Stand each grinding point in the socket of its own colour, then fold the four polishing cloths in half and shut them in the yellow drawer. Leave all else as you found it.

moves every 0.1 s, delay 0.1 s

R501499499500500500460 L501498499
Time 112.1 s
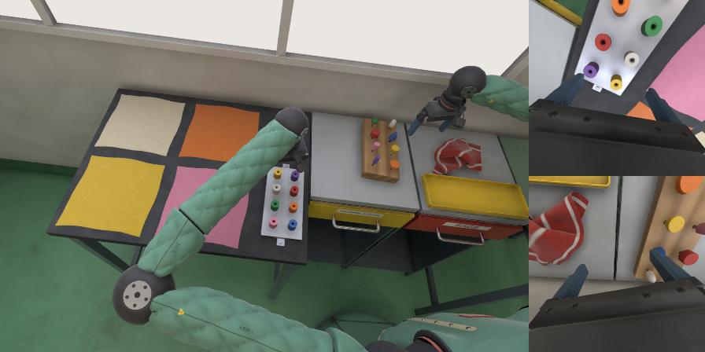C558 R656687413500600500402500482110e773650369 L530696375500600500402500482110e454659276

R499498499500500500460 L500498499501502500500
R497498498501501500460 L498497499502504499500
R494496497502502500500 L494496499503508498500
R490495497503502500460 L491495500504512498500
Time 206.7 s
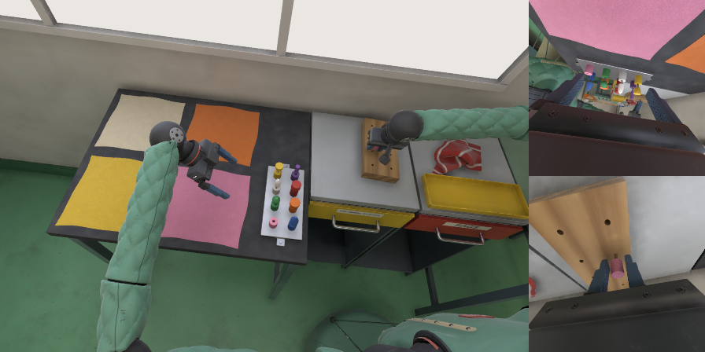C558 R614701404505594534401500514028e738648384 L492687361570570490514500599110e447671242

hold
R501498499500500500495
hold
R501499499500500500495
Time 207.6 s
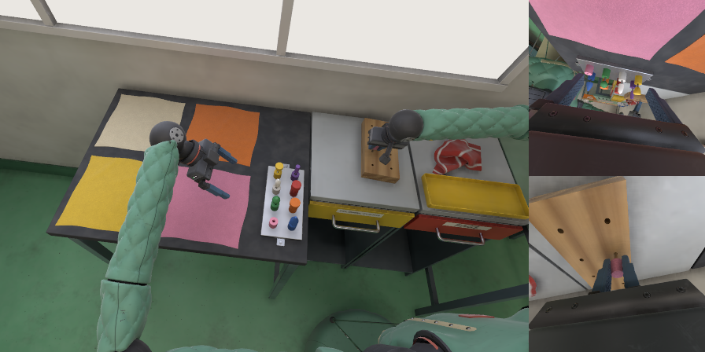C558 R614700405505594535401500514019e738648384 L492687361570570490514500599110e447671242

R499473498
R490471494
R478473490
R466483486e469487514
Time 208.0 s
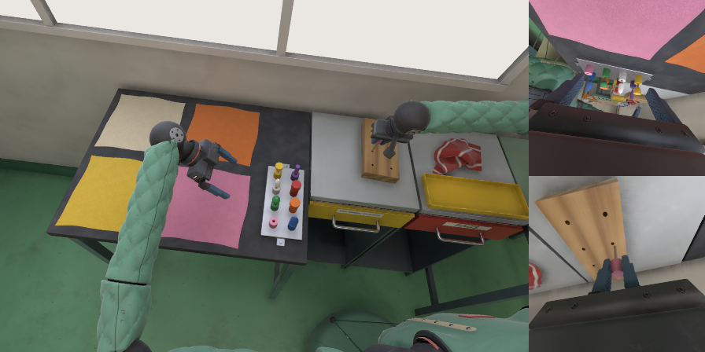C558 R611689402505594534401500514019e734642384 L492687361570570490514500599110e447671242

R458490483e462489517
R455496481e460493518
R454497481
R454497481
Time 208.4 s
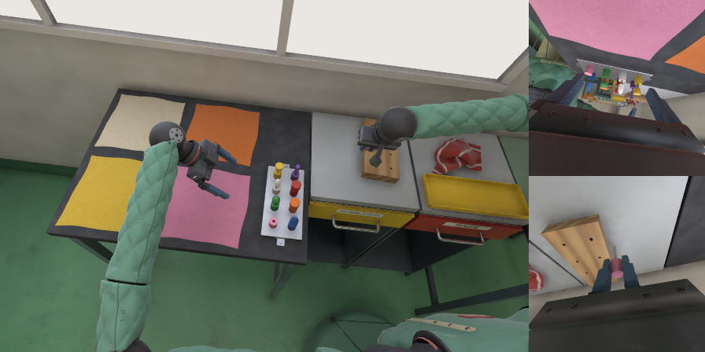C558 R595686390505594535401500514019e717636386 L492687361570570490514500599110e447672242

R456497481
R455497480
R455497480
R454497481500500501500
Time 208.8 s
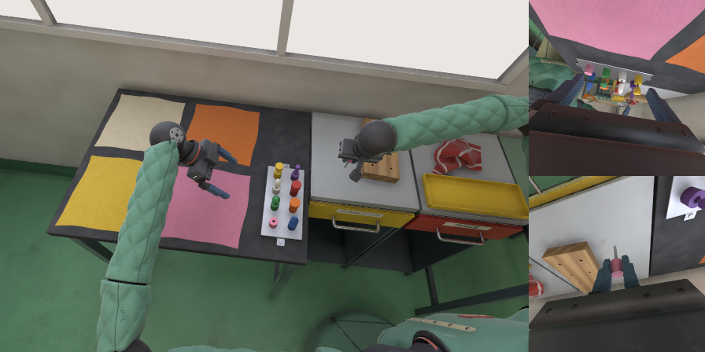C558 R581686379505594535401500514019e704635386 L492687361570570490514500599110e447672242

R454497481
R455497481
R454497480
R454497480
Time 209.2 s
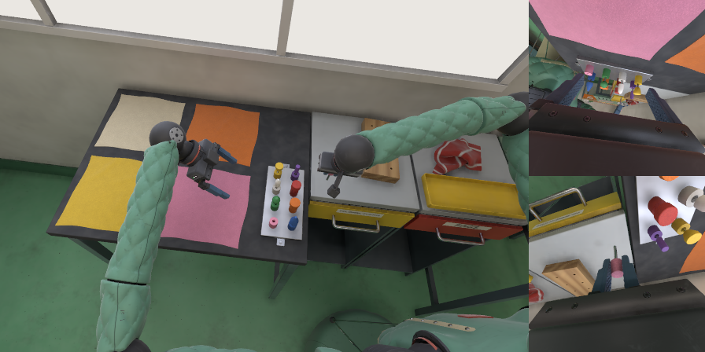C558 R562685365504594534401500514019e680632383 L492687361570570490514500599110e447671242

R455497481
R455497481
R455497481
R455497481
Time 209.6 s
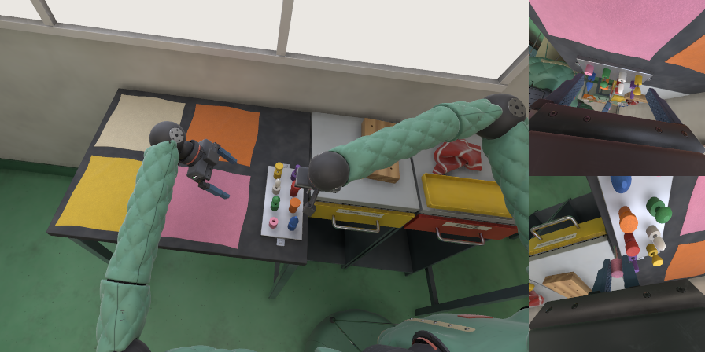C558 R545684352505594534401500514019e661631378 L492687361570570490514500599110e447671242

R455497481
R457499482
R463502484
R472508487
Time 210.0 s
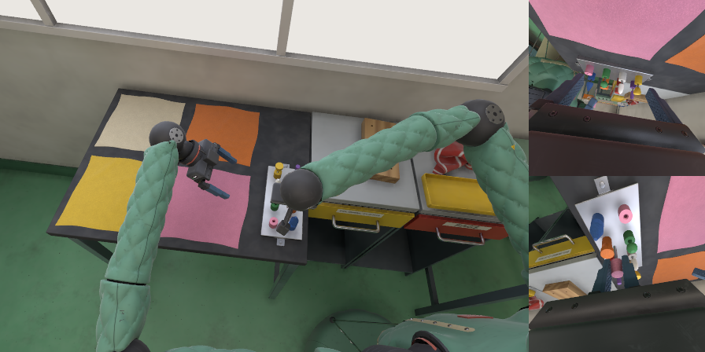C558 R530685341505594534401500514019e644630371 L492687361570570490514500599110e447671242

R480513491
R488513494
R493509496
R498503497
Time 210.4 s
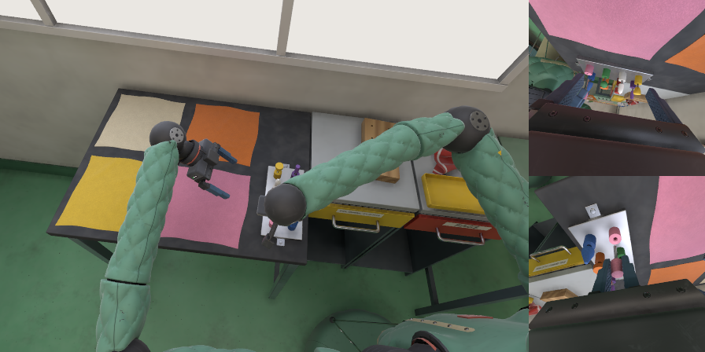C558 R525690336504594534401499514019e638633369 L492687361570570490514500599110e447671242

R500500498
hold
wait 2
R500500498
R500501498
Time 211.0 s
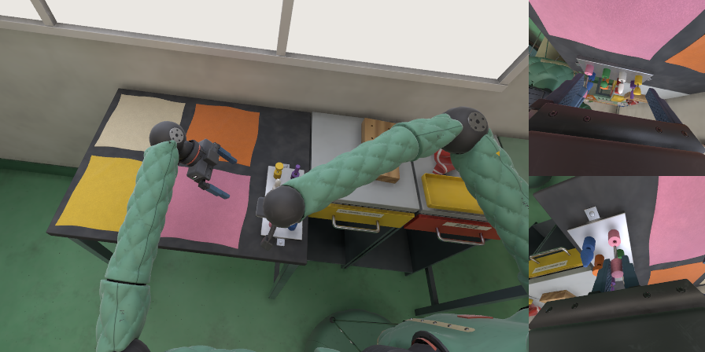C558 R524690336504594534401499514019e637633369 L492687361570570490514500599110e447671242

R500502497
R501502498
R501503498
R501504499
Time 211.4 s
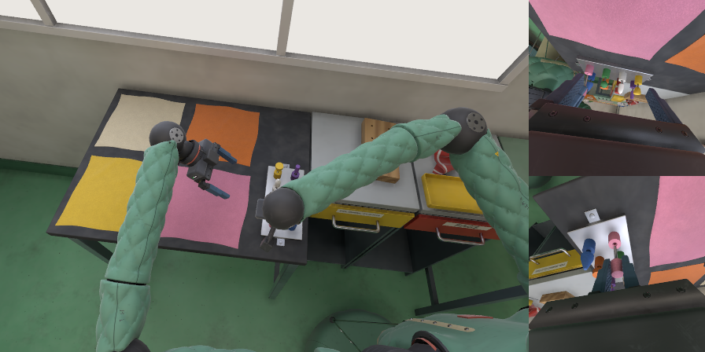C558 R524692336504594534401499514019e637634369 L492687361570570490514500599110e447671242

R501504499
R501504499
R501504498
R500504498
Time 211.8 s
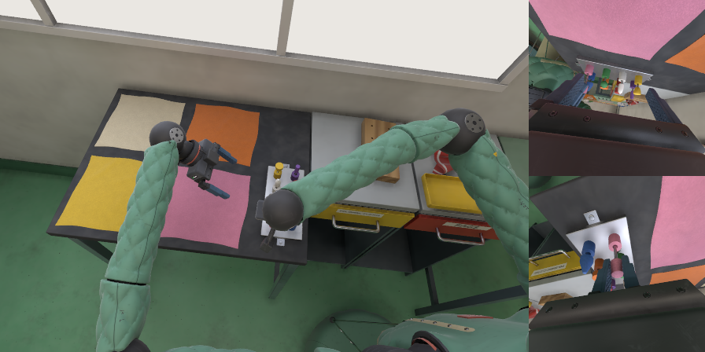C558 R524694336504594534401499514019e637635369 L492687361570570490514500599110e447671242

R501504499
R501504499
R501505499
R501504498
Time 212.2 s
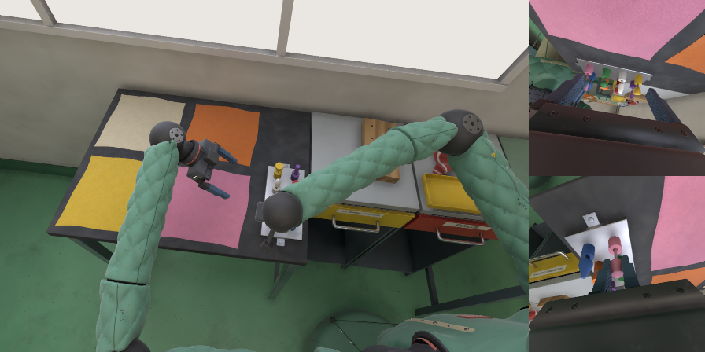C558 R524697336504594534401499514019e637636369 L492687361570570490514500599110e447671242

R501504499
R501504499
R501503499
R501502498
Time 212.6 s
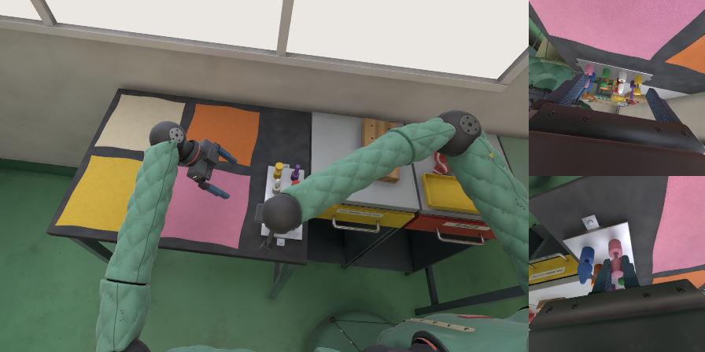C558 R524699336504594534401499514019e636637370 L492687361570570490514500599110e447671242

R501501498
R501501499
R501501499
R501501499
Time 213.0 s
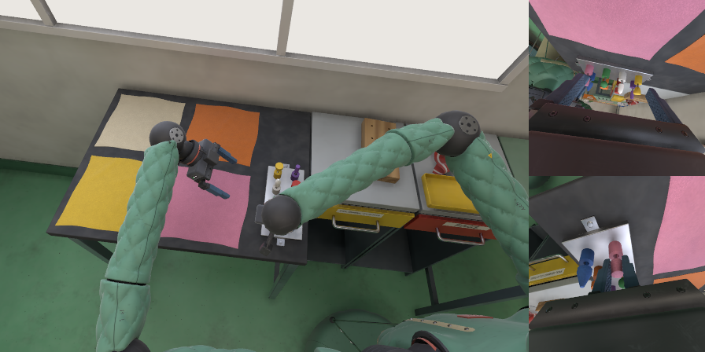C558 R524700336504594534401499514019e636637370 L492687361570570490514500599110e447671242

R501501498
hold
R501499499
hold
hold
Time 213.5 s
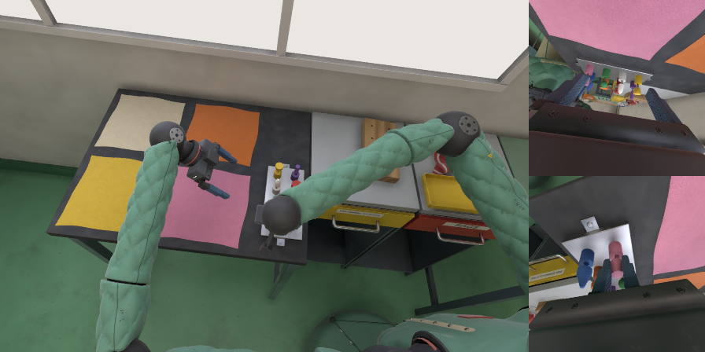C558 R524700336504594534401499514019e636637370 L492687361570570490514500599110e447671242

hold
hold
hold
R501499499500500500517
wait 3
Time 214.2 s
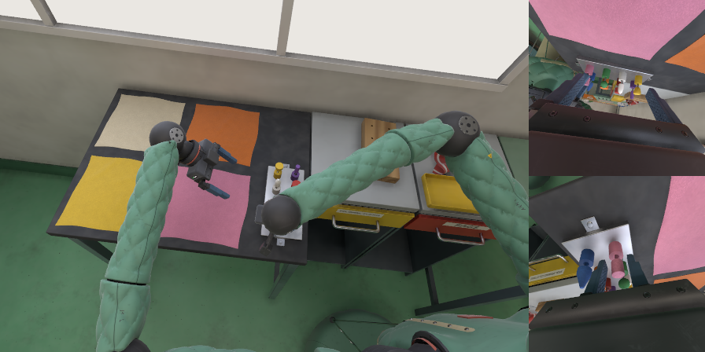C558 R524700336504594534401499514036e636638370 L492687361570570490514500599110e447671242

hold
hold
hold
hold
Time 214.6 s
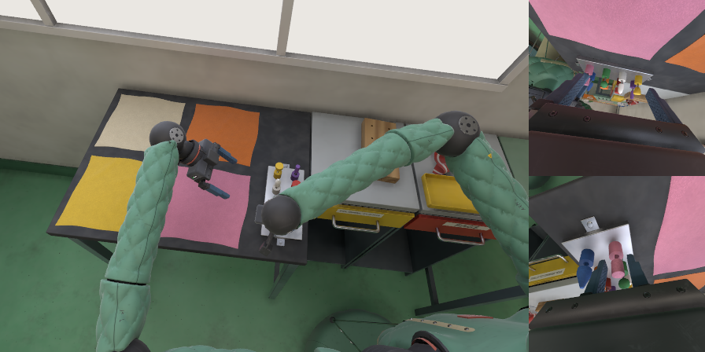C558 R524700336504594534401499514036e636638370 L492687361570570490514500599110e447671242

R501496499 L501496499
R501492499e495499500 L501492499e501495504
R501486498e495492500 L501486499e501488504
R501481498e495487500 L501481498e501483504
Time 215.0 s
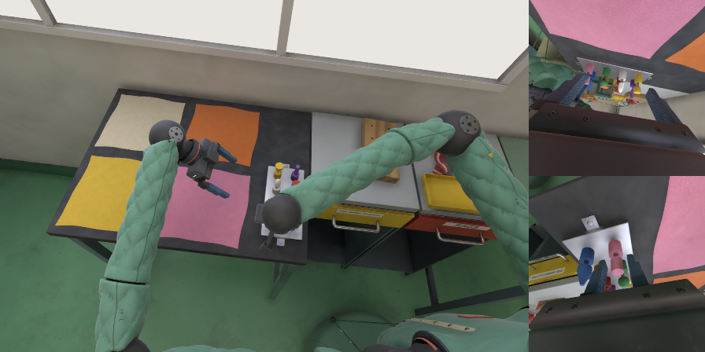C558 R524699336504594534401499514036e636637370 L492685361570570490514500599110e447671242

R501476498e495484500 L501476498e501482504
R501472499e495481500 L501471499e502480505
R501472499e495480500 L501472499e502478505
R501474499e495480500 L501473499e502477504
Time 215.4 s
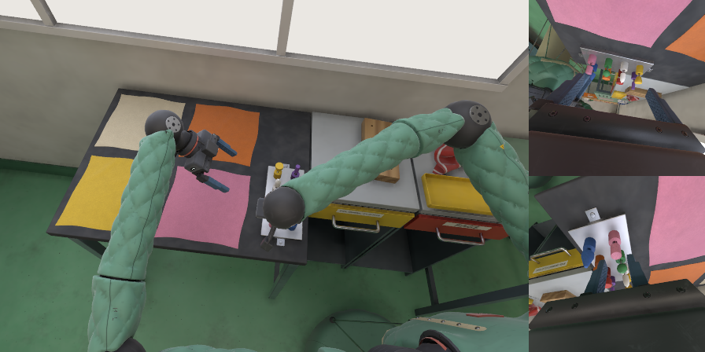C558 R524687336504594534401499514036e637626370 L492674361570570490514500599110e447660243

R501476499e495482500 L501476499e501478504
R500476499e495482500 L501476499e502478504
R501479499e495484500 L501478499e501480504
R501479499e495485500 L501479499e501481504
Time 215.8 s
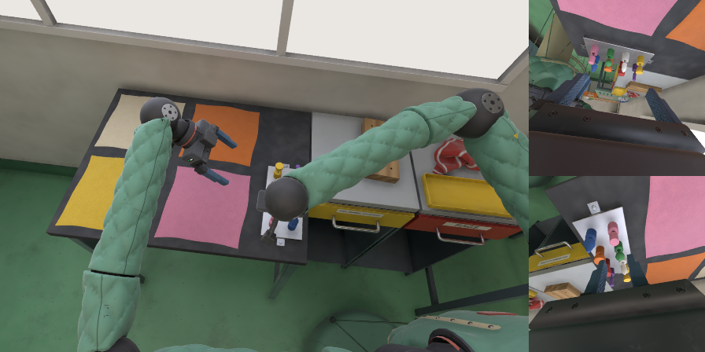C558 R524678336504594534401499514036e637616369 L492665361570570490514500599110e447651243

R501479499e495486500 L501479499e501482504
R501479499e495486500 L501479498e501482504
R501480498e495486500 L501479498e501483504
R501480498e495486500 L501479499e502483505
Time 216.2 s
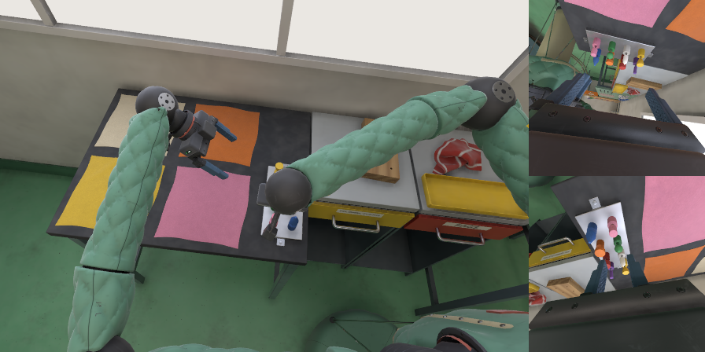C558 R524670336504594534401499514036e637609369 L492657361570570490514500599110e447643242

R501482498e495487501 L501481499e502483505
R501480499e495485501 L501480499e501481504
R501475499e495481500 L501475499e501478504
R501476499e495482500 L501475498e502478505
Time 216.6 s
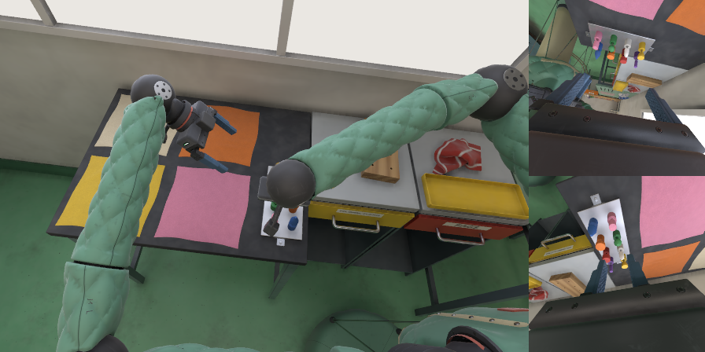C558 R524662336504594534401499514036e637600370 L492649361570570490514500599110e447635242

R501477498e495484500 L502477498e502479505
R501479499e495485500 L501479499e502481505
R501479499e495486500 L501479499e502483505
R501481499e495487501 L501481499e501483504
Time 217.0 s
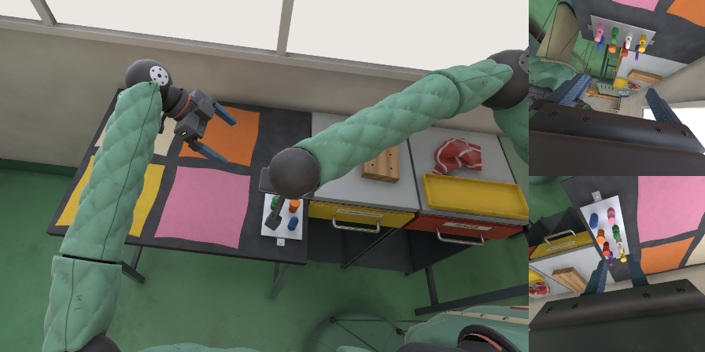C558 R524654336504594534401499514036e637592369 L492640361570570490514500599110e447626242

R501486498e494489501 L501486498e501483504
hold
hold
hold
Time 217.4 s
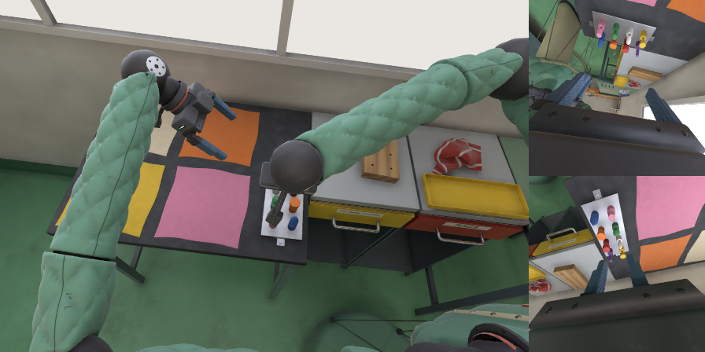C558 R524651336504594534401499514036e636588370 L492637361570570490514500599110e447622242

hold
R501497499 L502497499
hold
E510500
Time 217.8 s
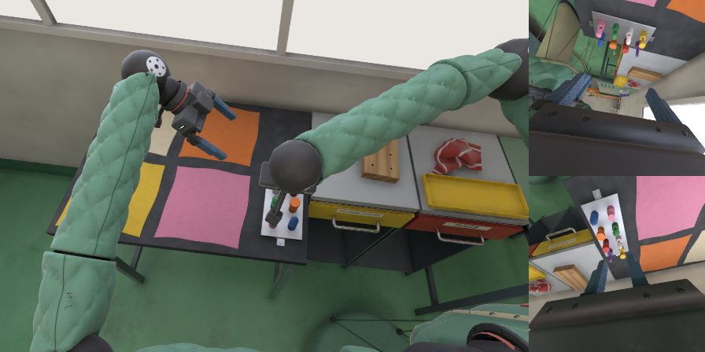C558 R524650336504594534401499514036e637588370 L492637361570570490514500599110e447622242

E534501
E567502
E601503
E628504
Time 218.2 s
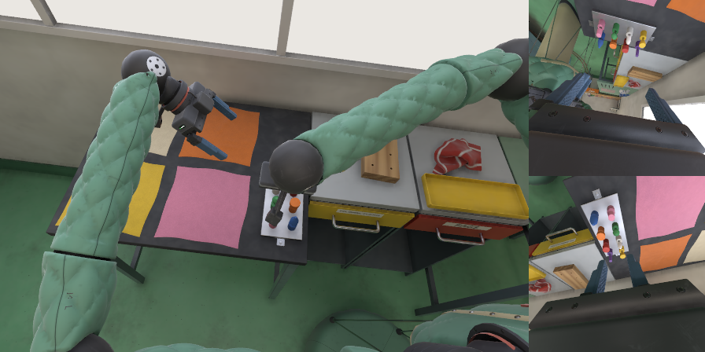C558 R524650336504594534401499514036e636588370 L492637361570570490514500599110e447622242

E646505
E650505
E643505
E623504
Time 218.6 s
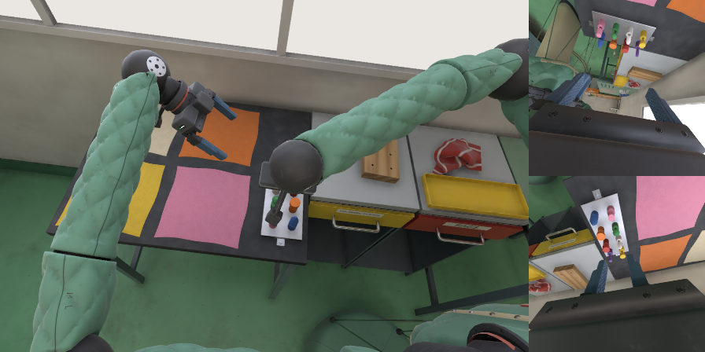C558 R524650336504594534401499514036e637588370 L492637361570570490514500599110e447622242

E591503
E553501
hold
hold
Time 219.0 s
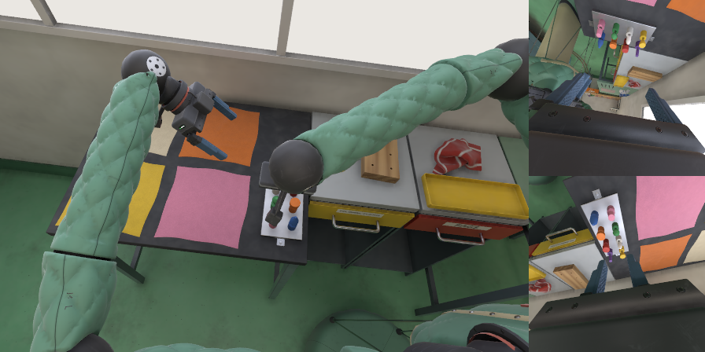C558 R524650336504594534401499514036e637588370 L492637361570570490514500599110e447622242

hold
hold
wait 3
B499502499
B497505498
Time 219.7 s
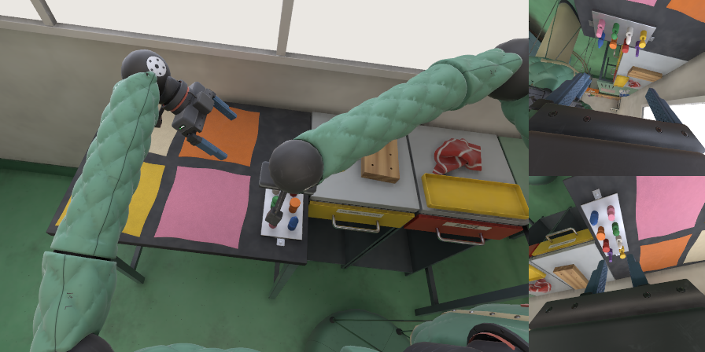C558 R524650336504594534401499514036e637588370 L492637361570570490514500599110e447622242

B495508497
B494511497
B492515496
B490518494
